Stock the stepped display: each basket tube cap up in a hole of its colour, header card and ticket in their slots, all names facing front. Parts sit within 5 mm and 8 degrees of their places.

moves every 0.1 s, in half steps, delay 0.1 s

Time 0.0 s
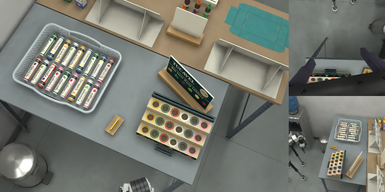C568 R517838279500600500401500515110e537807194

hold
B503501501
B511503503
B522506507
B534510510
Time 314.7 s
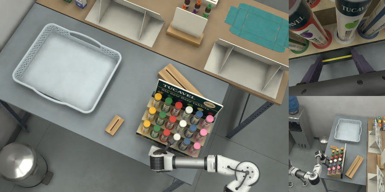C568 R553900339524587543592495460069e622818297

R501508498505500509500
hold
R500502500
hold
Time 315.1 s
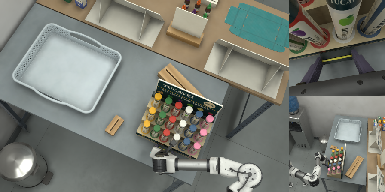C568 R553901339520587546592500460069e625819295

hold
R500502500500500500512
hold
hold
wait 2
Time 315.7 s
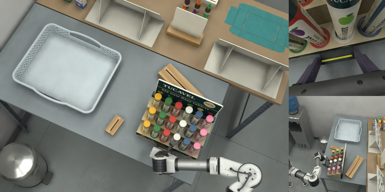C568 R553901339520587546592500460081e625820295

hold
R499492497
R497478492
R493464483500500496500
R487452471502500487500
R478450463504500478500e449470526
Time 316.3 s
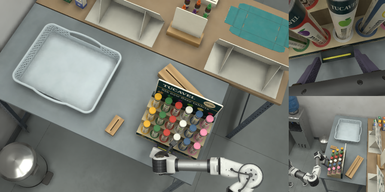C568 R553897337520586546592499460081e625817295

R472458457508500470500
R465468463512502466500
R463472475516508468500
R462474497520510472500
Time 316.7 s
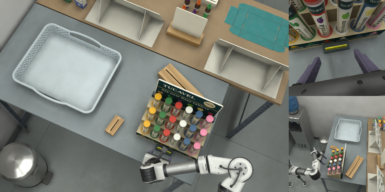C568 R547889329536579550590484460081e611811302

R465480516526512479500
R472486531532510485500
R479492539536506491500
R488496539537500493500
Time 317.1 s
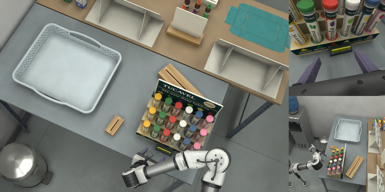C568 R540884331552562559584478449081e590809309

R494498535536496495500
R499498529535492497500
R503496521535488497500
R505496513535484497500
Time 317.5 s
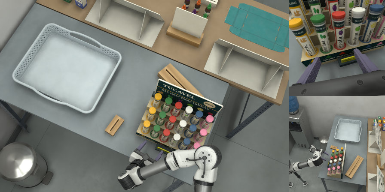C568 R538884339553543573584489446081e582810311

R505496507532482498500e478494500
R507498504528482498500e470486497
R507496499521484497500e470480494
R505498498514488498500
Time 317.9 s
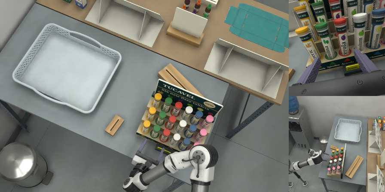C568 R540883341544524587589498455081e577808312

Re488492497
hold
hold
hold
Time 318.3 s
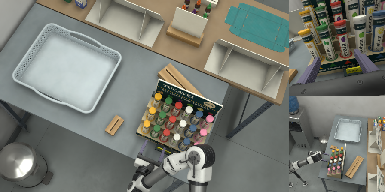C568 R540883340539518590592500460081e574806311

hold
hold
hold
hold
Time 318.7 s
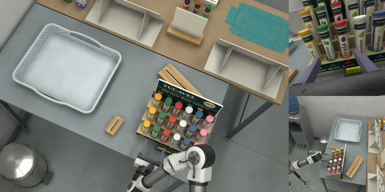C568 R540883340539518590592500460081e574806311

hold
hold
hold
hold
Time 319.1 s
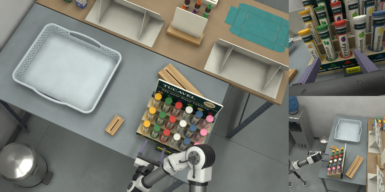C568 R540883340539518590592500460081e574806311

done
